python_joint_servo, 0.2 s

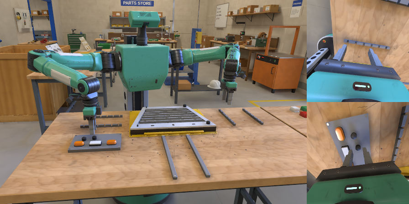R joints 109 65 -116 105 -85 79 -37, 550 -397 57, 0 0 -100, -97 25 0, 32. L joints 118 71 -120 117 96 -83 -62, 490 389 89, 0 0 -100, 97 -26 0, 70. Torso joints 586. Base. Camera 1454 -451 509, -88 34 -34, 35 94 1
right.servo_j([1.910, 1.138, -2.032, 1.841, -1.478, 1.384, -0.651])
right.gripper.move(0.032)
left.servo_j([2.058, 1.246, -2.090, 2.036, 1.680, -1.450, -1.090])
left.gripper.move(0.070)
torso.move(0.586)
base.move(0.000, 0.000, 0.000)

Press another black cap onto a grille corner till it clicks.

right.servo_j([1.931, 1.131, -2.059, 1.844, -1.470, 1.373, -0.648])
